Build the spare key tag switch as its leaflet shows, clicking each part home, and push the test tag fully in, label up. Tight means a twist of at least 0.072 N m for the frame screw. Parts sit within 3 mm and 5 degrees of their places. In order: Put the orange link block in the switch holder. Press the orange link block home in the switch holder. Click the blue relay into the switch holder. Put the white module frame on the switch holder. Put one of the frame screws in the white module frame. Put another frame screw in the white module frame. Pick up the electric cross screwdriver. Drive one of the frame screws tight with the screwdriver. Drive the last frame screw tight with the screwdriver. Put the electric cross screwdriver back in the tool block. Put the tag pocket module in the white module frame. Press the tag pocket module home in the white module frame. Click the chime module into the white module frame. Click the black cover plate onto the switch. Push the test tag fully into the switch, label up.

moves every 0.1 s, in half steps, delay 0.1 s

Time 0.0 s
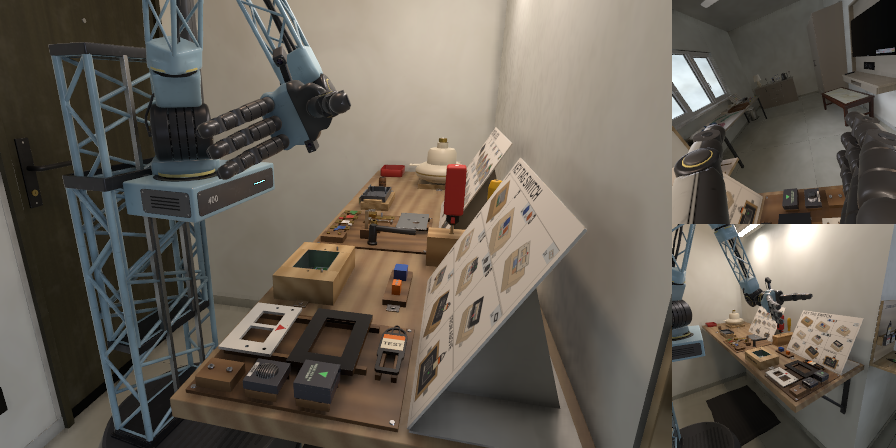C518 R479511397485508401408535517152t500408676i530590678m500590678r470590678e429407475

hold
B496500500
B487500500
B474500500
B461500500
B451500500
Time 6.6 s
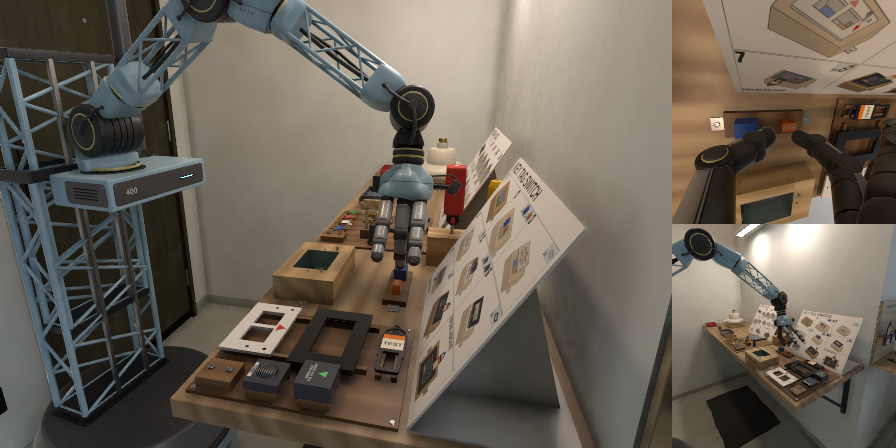C518 R530576442493596473475472407020t500477676i530624658m500521678r470622659e440451493

hold
Rr500503497
hold
hold
R498508491r500503497
R495518481500502500500
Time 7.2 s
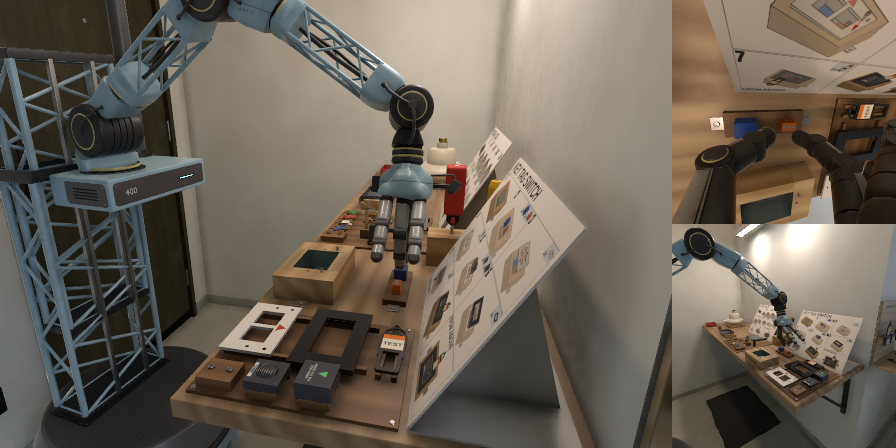C518 R530577442493596473475472407020t500477676i530625657m500521678r470622659e440452493

R494526479
R495528484
R497524492
R499520496
R500510500
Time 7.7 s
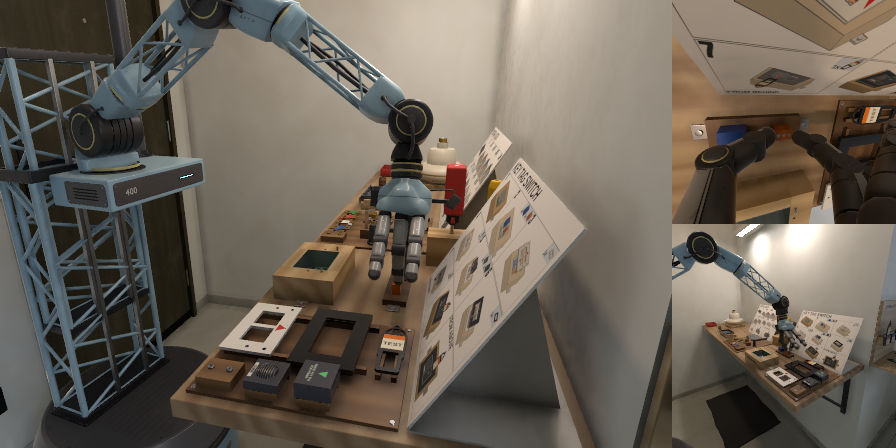C518 R529583438493596473474472407020t500477676i530625657m500521678r470622659e442455491

hold
hold
Rt500502500m500499500r500503498
Rt500505500m500495500
Rt500505500
Rt500505500m500495500
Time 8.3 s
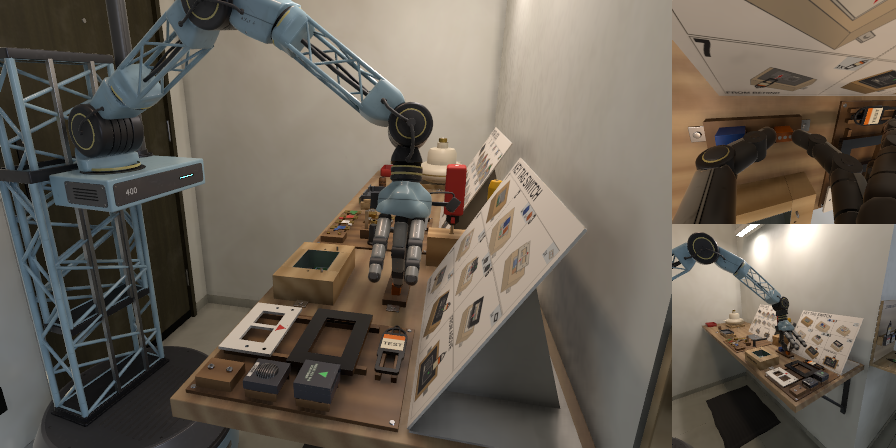C518 R529584439493596473474472407015t500479676i530625657m500518678r470624658e442455491

Rt500501500m500499500
Rt500502499i500498502m500495498r500498502
Rt500504498i500493506m500491496r500493506
Rm500492497
Rt500505498i500492506m500491497r500492506
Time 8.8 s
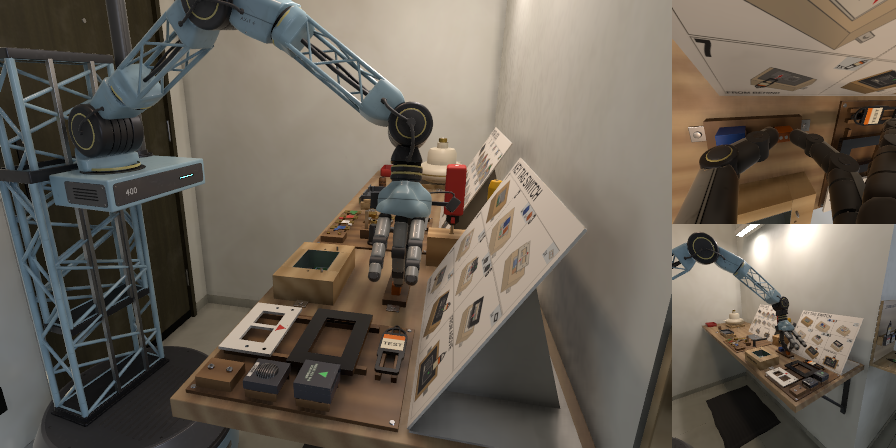C518 R529584438493596473474472407012t500481676i530621660m500517678r470621660e442455491

Ri500492506r500492506
Ri500492506r500492506
R498498501t500504499i500492505r500492505
R494484502i500493505r500492505
R482468506i500494503r500493504
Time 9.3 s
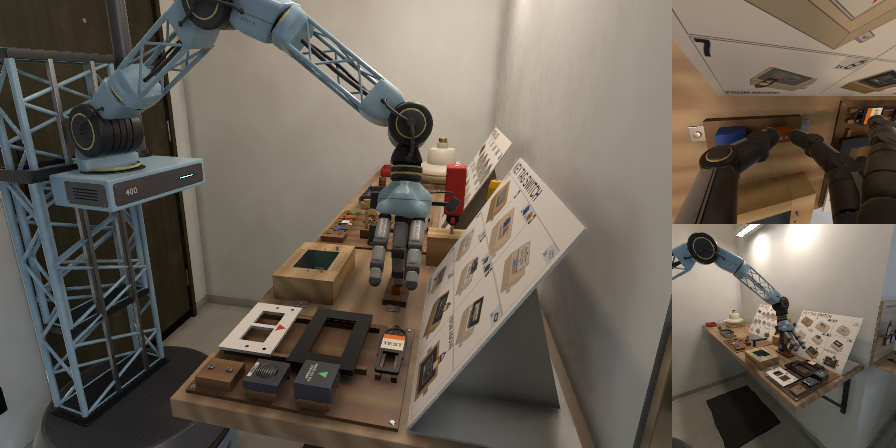C518 R528583439493596473474472407012t500482675i530609669m500517679r470609669e441454491

R454458515497500502500i500495503r500492504
R427460526495500504500
R410462534494500502500i500496502e444422533
R401466535494500502500
R400468537495500504500
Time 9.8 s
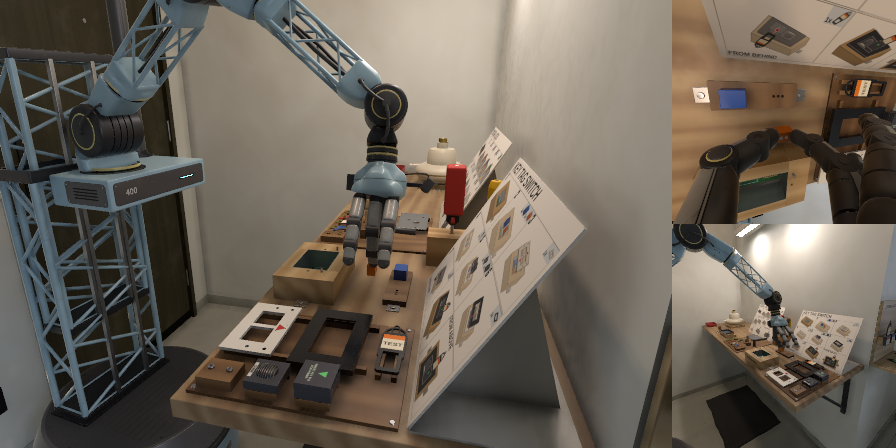C518 R515574443492595470475469408012t500482676i530603672m500517679r470600673e432440497

R404472536495500504500
R416490532495500504500
R430512523495500504500
R459532516e498496507
R482538506
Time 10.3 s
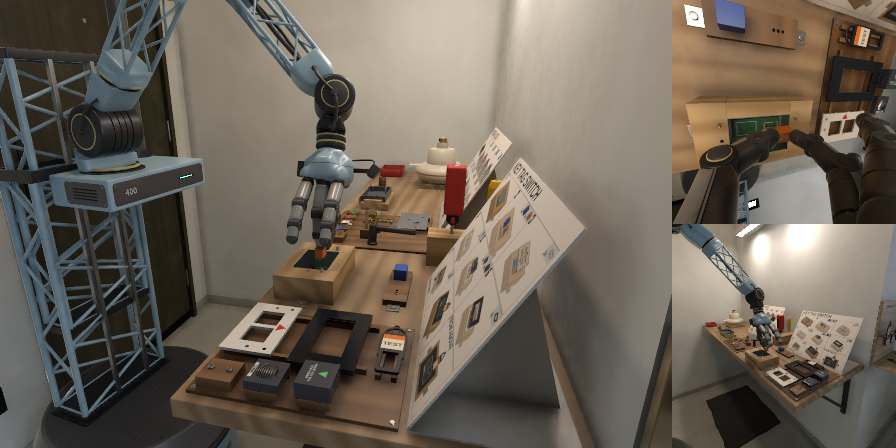C518 R490571452491593465476464410012t500482676i530601673m500517679r470600673e420426507

R494526499
R498508501
R500498503
hold
hold
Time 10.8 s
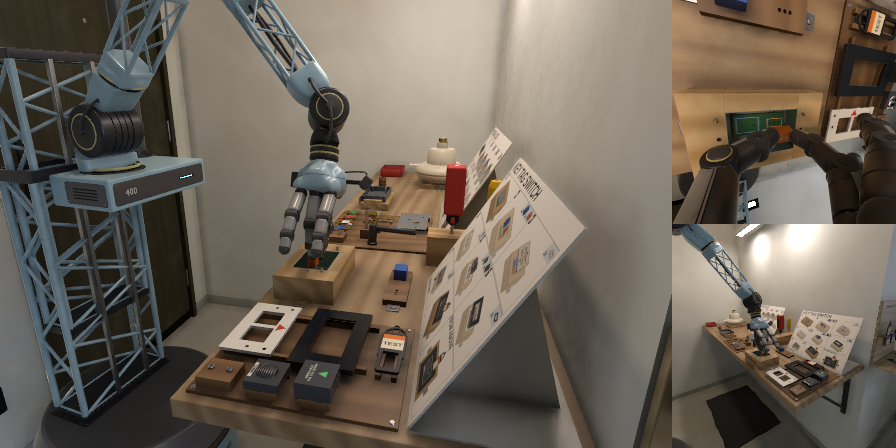C518 R488575453490593465476464410012t500482676i530601673m500517679r470600673e421427506

hold
hold
R500512503497500500500
R499522506496498498500
R501528504496498498500
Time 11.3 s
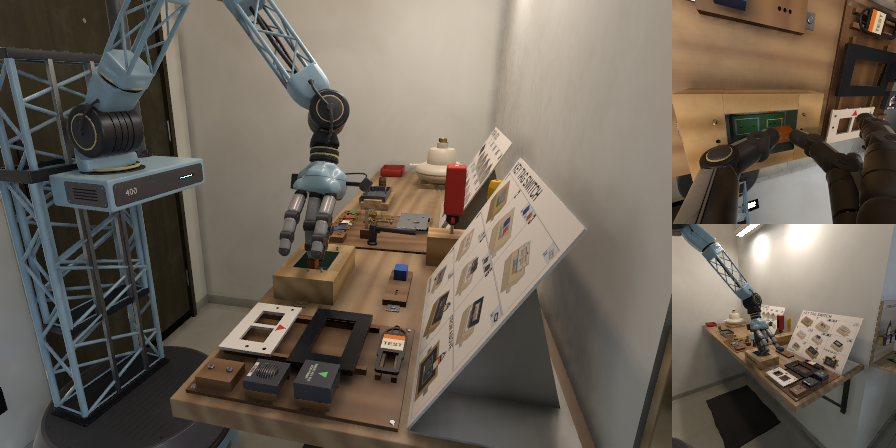C518 R488578453491593464476463410012t500482676i530601673m500517679r470600673e423428507

R500528500
R500524500i500499500m500490496
R500516500
R498508501
hold
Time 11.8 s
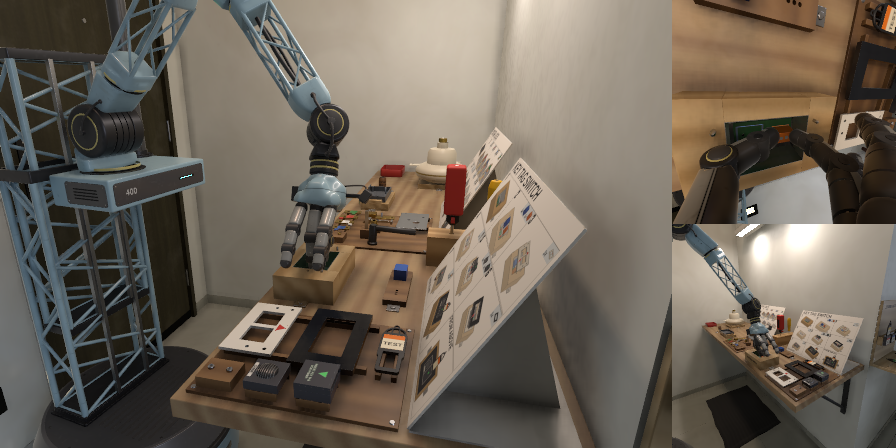C518 R488583453491592463476462411012t500482676i530600674m500517679r470600673e426430508

hold
hold
Rt500502499m500495498
Rt500501500m500501500
Rt500499500
Rm500501500
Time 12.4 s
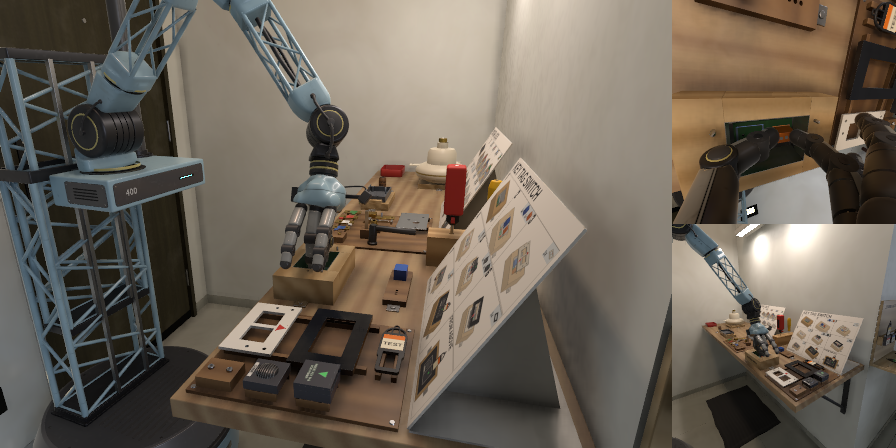C518 R488583453491592463476462411013t500482676i530600674m500518679r470600673e426430508

Rt500498500m500501500
Rt500498500m500502500
Rt500496500m500503500
Rm500503500
Ri500510494r500510494
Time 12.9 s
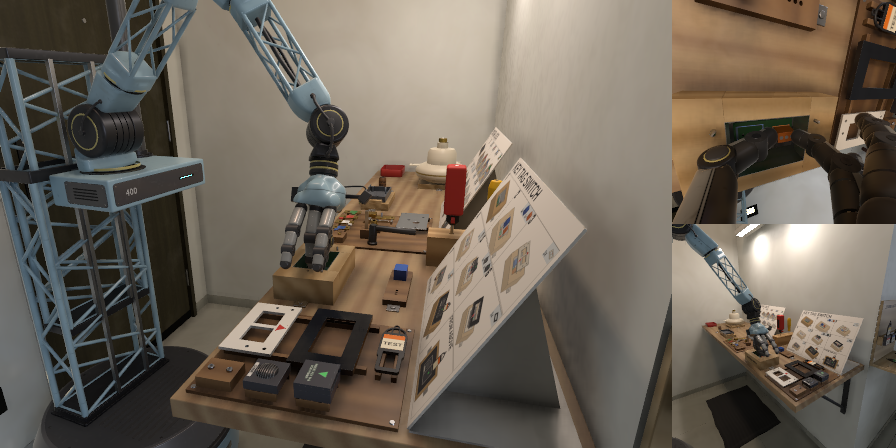C518 R488583453491592463476462411018t500478676i530600674m500520678r470600673e426430508

Rt500499500m500502500
R500494500m500502500r500509495
R500484500
R498480501504500499500i500503498r500503498
R498486504512500499500i500507495r500508495
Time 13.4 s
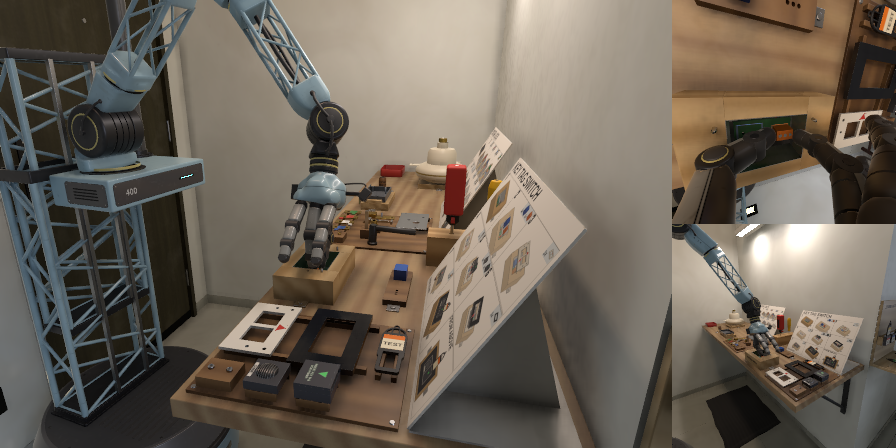C518 R488581453492593464476463410021t500477676i530609668m500522678r470611667e424429508

R500492503516500498500i500509494m500499500r500510493
R501496504518500497500i500508495r500510493
R499498506519502495500i500506496r500507495
R499500506519502495500i500506495r500504496
R501500504516500495500i500505496r500502498
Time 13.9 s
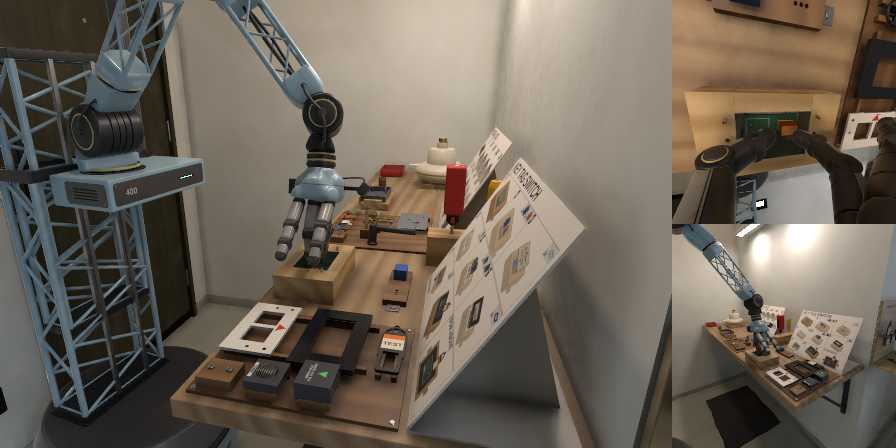C518 R488580455494597478474478406021t500477676i530620660m500521678r470623659e418428499

R501500504516500495500r500503497
R500504503513500497500
R498514501
R501520502
R501518502e504508489
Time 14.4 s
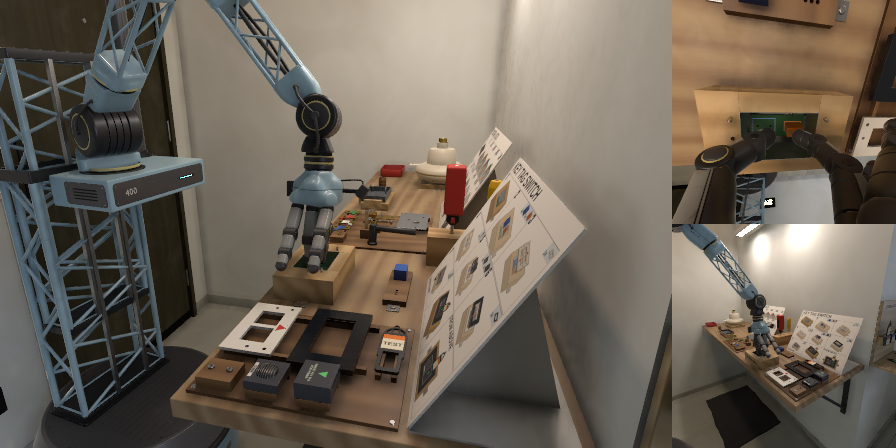C518 R489582456496599486474486404020t500477676i530624657m500521678r470622659e417429493

R500514500
hold
R500508503
R498498501
R498494501
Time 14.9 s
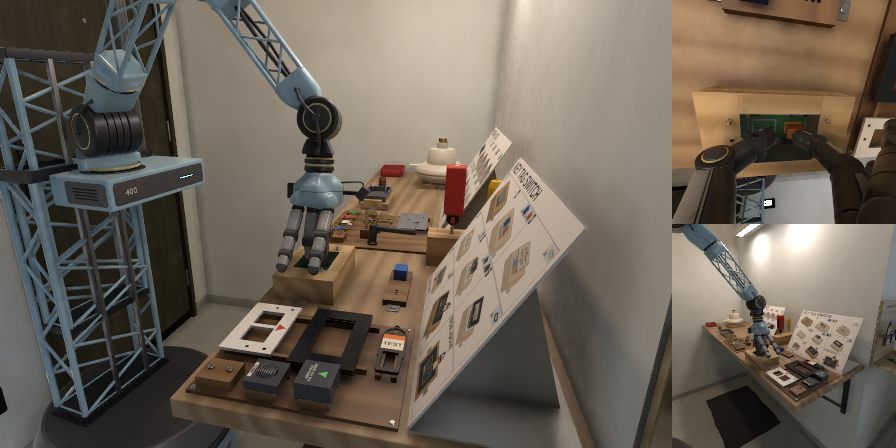C518 R489582456496599486474485404020t500477676i530624657m500521677r470622659e417429493

hold
hold
hold
R500506497
R499512498
R500516500
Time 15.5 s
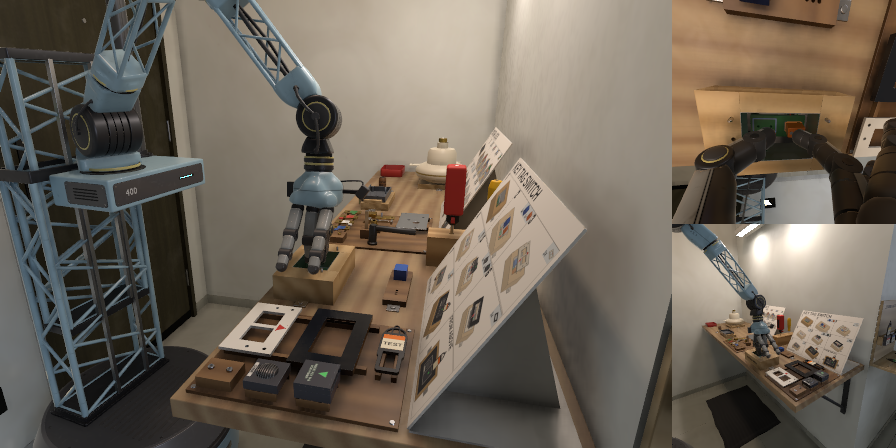C518 R488582456496599486474486404020t500477676i530624657m500521678r470622659e416429492

R501520502
hold
R501514502502500499500
R501504502m500502502
R501494502
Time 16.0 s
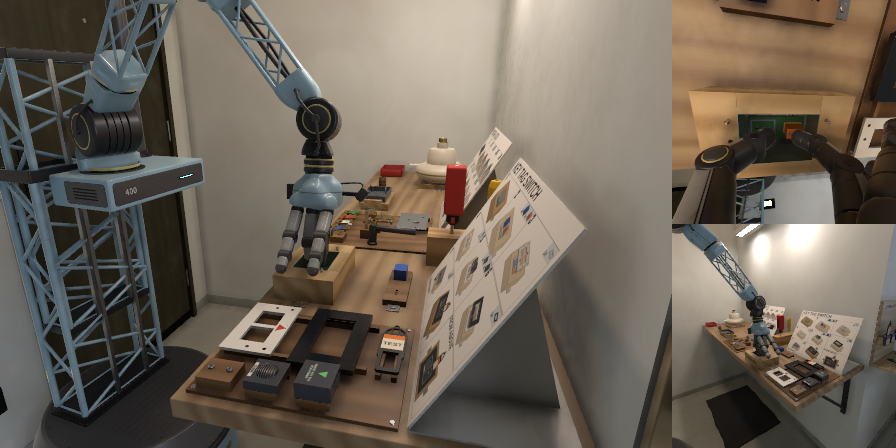C518 R488582456496599485474485405019t500477676i530624657m500520677r470622659e417429493

R500494500m500502502
hold
R500498500m500499500
hold
R500496500
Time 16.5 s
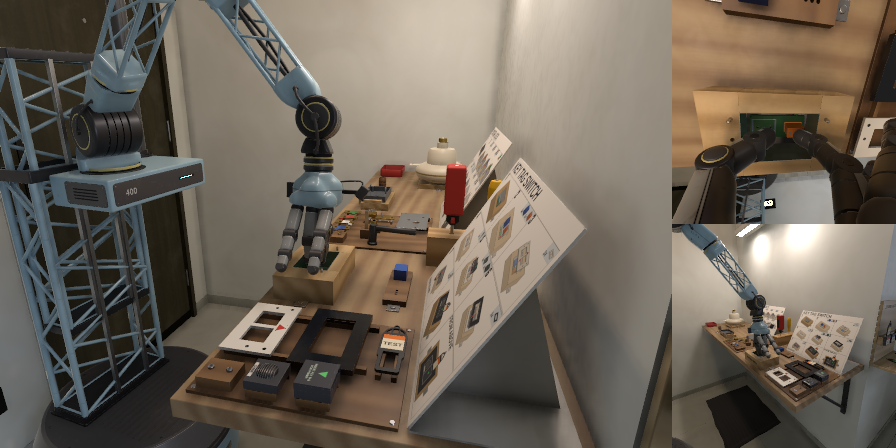C518 R488582456496599486474486404021t500477676i530624657m500522679r470622659e416429493

R500482500
R506466501
R527458499503500500500
R550462497504500499500t500501500m500498499r500502498
R578478493509500498500r500504497e523528475
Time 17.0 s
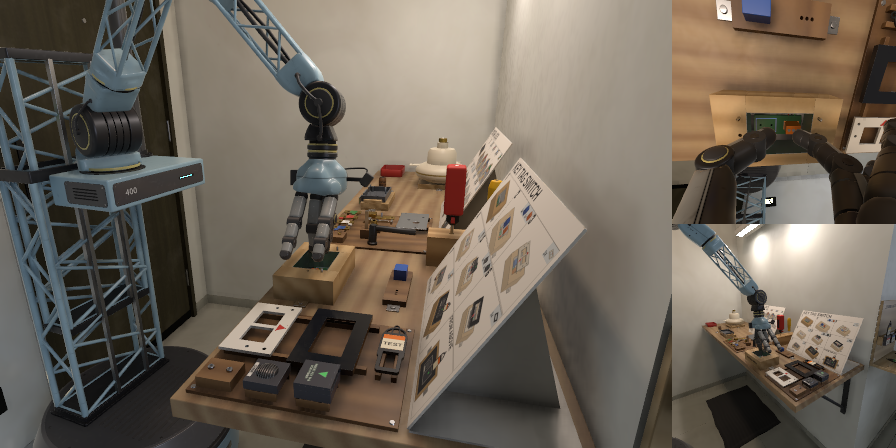C518 R494574456497599488474487404020t500477676i530624657m500521678r470622659e415428493

R595492493510500497500e540548464
R607500489510500497500r500502498e550560464
R608502490510500497500e553566467
R604502491509500496500e552566473
R595504493508500497500e549564478
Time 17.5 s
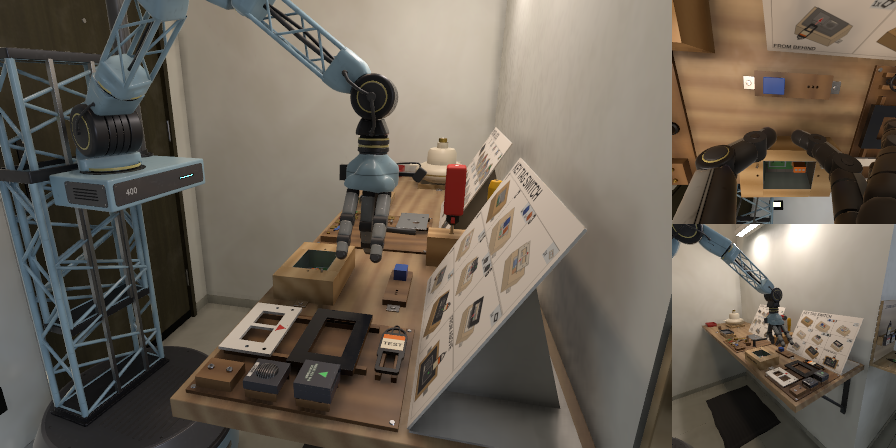C518 R519572454498600496474496404018t500478676i530624657m500520678r470625657e425440486

R572508495505500496500
R548510496505500496500
R522506499
R506502498
hold
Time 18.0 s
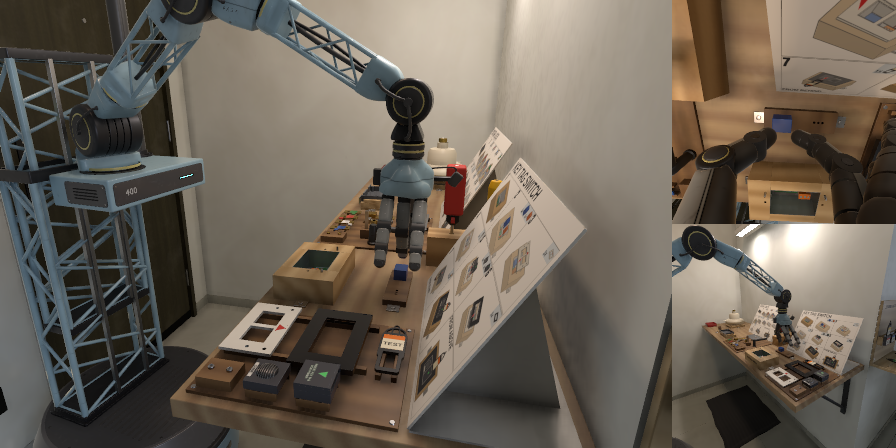C518 R533574453500600501474501404018t500478676i530624657m500520678r470624657e434452482

hold
hold
R500500500
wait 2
R498510501
R496522501
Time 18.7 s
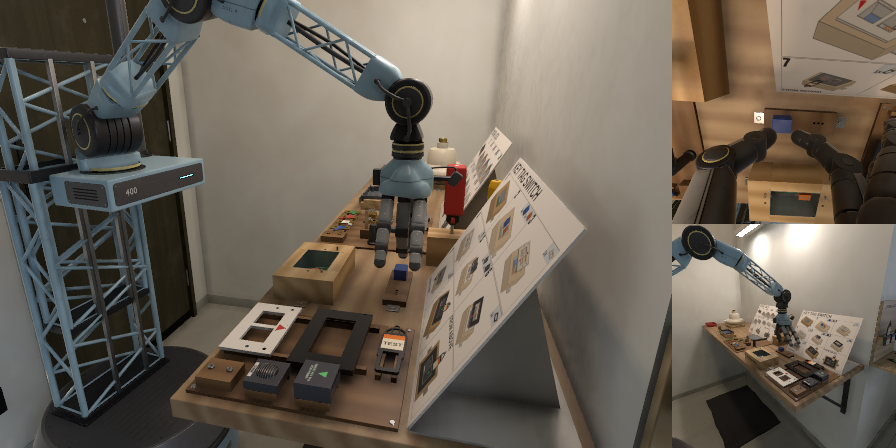C518 R533574453500600501474501404018t500478676i530624657m500520678r470624657e434452482

R496530501
R496530501
R498524501
R500516500
R500508500
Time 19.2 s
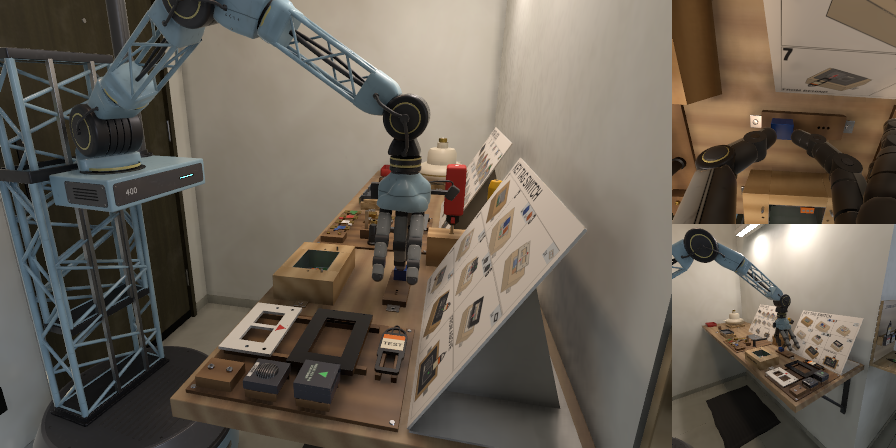C518 R532582453500600501474501404018t500478676i530624657m500520678r470624657e436455481

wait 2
Rt500501500
Rt500504500m500496500
hold
Rt500504500m500496500
Rt500504500m500496500
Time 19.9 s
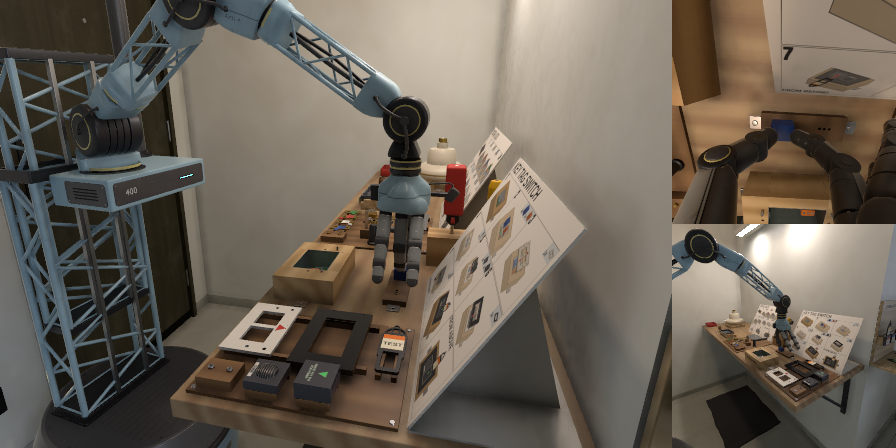C518 R532582453500600501474501404012t500481676i530624657m500517678r470624657e436455481

Rt500504500m500496500
Rt500501500m500499500
Rt500503498i500497502m500494497r500497503
Rt500505497i500493506m500491496r500493506
Ri500493506r500493506
Ri500492506r500492506
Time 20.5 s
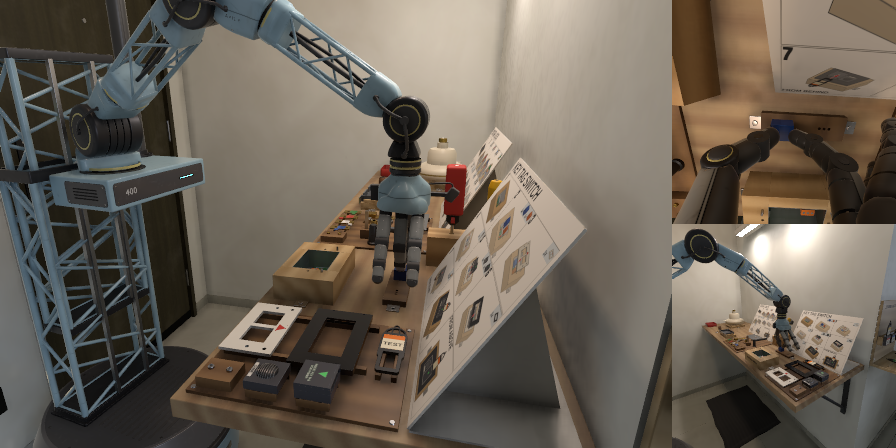C518 R532582453500600501474501404010t500482676i530621660m500516678r470622659e436455481

Ri500492506r500492506
Ri500492506r500492506
R500498500i500492505r500492505
R496486501i500492505r500492505
R487470503i500492505r500493505
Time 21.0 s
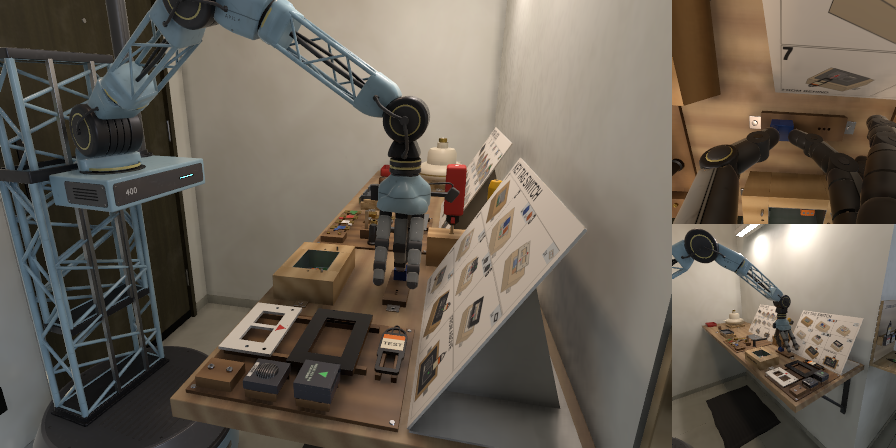C518 R532582453500600501474501404011t500482676i530608670m500516678r470608669e435454482

R460460508i500492505r500492504
R434460513i500493504r500495502
R417462516i500496502r500500499e437430510
R411466518r500497501e433432511
R408468518i500499500r500494503e434434515
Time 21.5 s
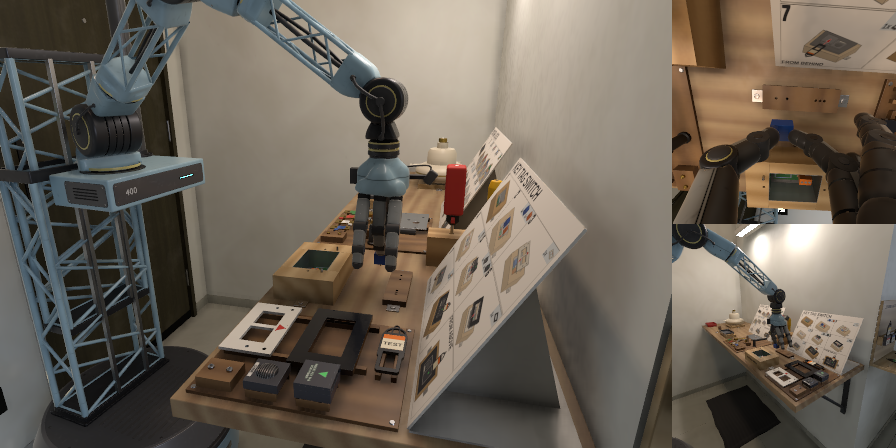C518 R517572456501600500474501404011t500482676i530599675m500516678r470602673e422438484

R407468520e435436520
R409474519500500503500i500498501e437444520
R417486516i500497501
R439514512
R460538508
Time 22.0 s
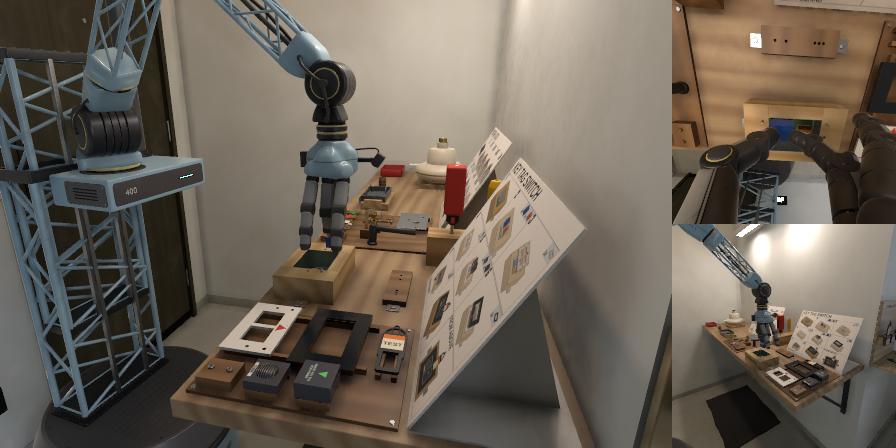C518 R494566461501600500474500404010t500482676i530596676m500516678r470595676e407425489

R481548505
R493540500
R498522501
hold
R500500500
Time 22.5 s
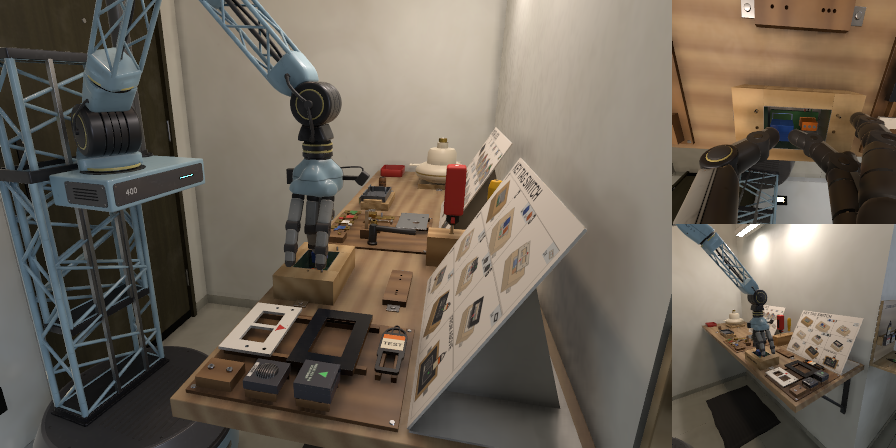C518 R490576462500600500474500404010t500482676i530595676m500516678r470595676e410427488

hold
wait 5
R502500499t500505499i500501499m500493498r500501499
R503504498501502504500t500504499i500504498m500494498r500503498
R503508498502502506500i500507497m500495498r500506497
R503510500501500504500t500503499i500508496r500508496
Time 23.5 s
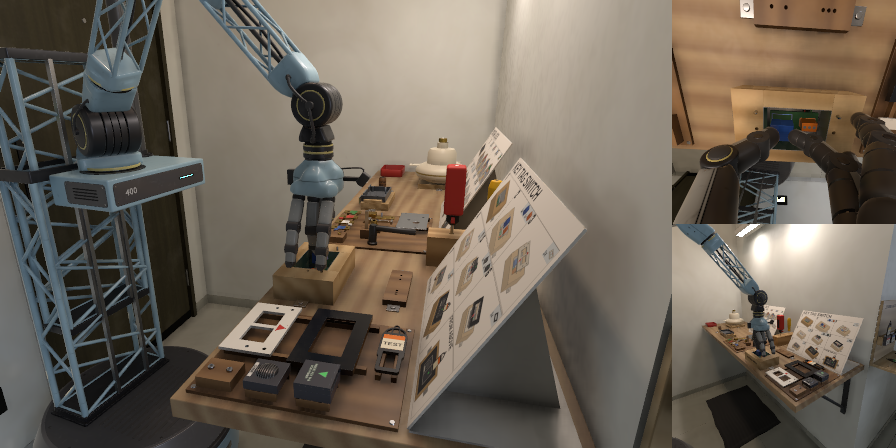C518 R490576461498600501473500404010t500482676i530597675m500516678r470597675e411429487

R500508500i500508496m500496498r500508496
R498508501i500507496r500507496
R500512500i500506497r500506496
R500512500t500502499i500505497m500497499r500505497
R500510500r500504498
